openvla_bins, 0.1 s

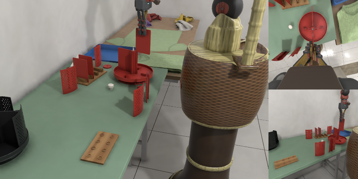R 48 -316 1491, -1 89 46, 54 -38 75, 2. Base. Camera 699, 1 -89 -46

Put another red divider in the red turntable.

128 134 131 128 128 128 0 128 128 128
